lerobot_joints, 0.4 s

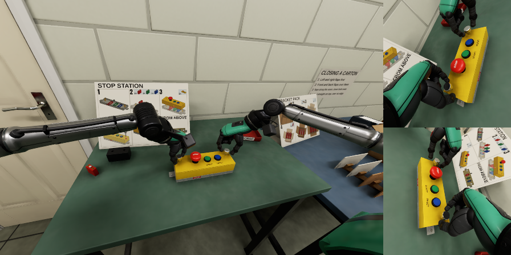R joints 70 89 -59 114 107 -60 -28, 450 -315 961, 0 -1 -100, 66 75 -1, 15, tips 17 25 124, 15 67 125, 6 44 65, -10 41 57, -21 40 52. L joints 104 17 -94 98 75 -56 35, 473 -127 959, 0 2 -100, -61 79 1, 17, tips 15 -25 125, 16 -70 126, 6 -44 69, -10 -40 61, -22 -40 55. Torso joints 225. Base. Camera 152 -33 1297, 78 -33 -53, -36 -93 5
{"right_j1.pos": 70.2, "right_j2.pos": 89.5, "right_j3.pos": -59.1, "right_j4.pos": 114.3, "right_j5.pos": 107.1, "right_j6.pos": -59.5, "right_j7.pos": -28.3, "right_grip.pos": 16, "right_thumb_x.pos": 16.6, "right_thumb_y.pos": 25.1, "right_thumb_z.pos": 124.2, "right_index_x.pos": 15.5, "right_index_y.pos": 67.2, "right_index_z.pos": 125.1, "right_middle_x.pos": 6.2, "right_middle_y.pos": 43.8, "right_middle_z.pos": 65.3, "right_ring_x.pos": -9.8, "right_ring_y.pos": 41.0, "right_ring_z.pos": 57.1, "right_little_x.pos": -21.5, "right_little_y.pos": 40.4, "right_little_z.pos": 51.6, "left_j1.pos": 104.2, "left_j2.pos": 17.4, "left_j3.pos": -93.9, "left_j4.pos": 98.5, "left_j5.pos": 74.6, "left_j6.pos": -56.2, "left_j7.pos": 35.2, "left_grip.pos": 18, "left_thumb_x.pos": 15.3, "left_thumb_y.pos": -24.7, "left_thumb_z.pos": 124.6, "left_index_x.pos": 15.6, "left_index_y.pos": -69.9, "left_index_z.pos": 125.8, "left_middle_x.pos": 6.4, "left_middle_y.pos": -43.8, "left_middle_z.pos": 69.0, "left_ring_x.pos": -10.2, "left_ring_y.pos": -40.0, "left_ring_z.pos": 61.3, "left_little_x.pos": -21.5, "left_little_y.pos": -39.9, "left_little_z.pos": 54.7, "t1.pos": 225.3, "forward.pos": 0.0, "left.pos": 0.0, "turn_left.pos": 0.0}

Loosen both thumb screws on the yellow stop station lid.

{"right_j1.pos": 67.7, "right_j2.pos": 93.1, "right_j3.pos": -57.5, "right_j4.pos": 129.5, "right_j5.pos": 71.5, "right_j6.pos": -59.3, "right_j7.pos": 35.9, "right_grip.pos": 17, "right_thumb_x.pos": 15.3, "right_thumb_y.pos": 25.0, "right_thumb_z.pos": 124.2, "right_index_x.pos": 15.5, "right_index_y.pos": 68.3, "right_index_z.pos": 125.1, "right_middle_x.pos": 6.2, "right_middle_y.pos": 43.0, "right_middle_z.pos": 73.0, "right_ring_x.pos": -9.8, "right_ring_y.pos": 41.8, "right_ring_z.pos": 64.5, "right_little_x.pos": -21.5, "right_little_y.pos": 39.6, "right_little_z.pos": 57.8, "left_j1.pos": 95.2, "left_j2.pos": 14.3, "left_j3.pos": -84.1, "left_j4.pos": 81.7, "left_j5.pos": 104.0, "left_j6.pos": -62.0, "left_j7.pos": -30.5, "left_grip.pos": 17, "left_thumb_x.pos": 15.5, "left_thumb_y.pos": -24.4, "left_thumb_z.pos": 124.6, "left_index_x.pos": 15.6, "left_index_y.pos": -69.4, "left_index_z.pos": 125.7, "left_middle_x.pos": 6.4, "left_middle_y.pos": -43.5, "left_middle_z.pos": 73.4, "left_ring_x.pos": -10.2, "left_ring_y.pos": -39.8, "left_ring_z.pos": 64.4, "left_little_x.pos": -21.5, "left_little_y.pos": -39.0, "left_little_z.pos": 59.2, "t1.pos": 225.7, "forward.pos": 0.0, "left.pos": -0.1, "turn_left.pos": 0.0}
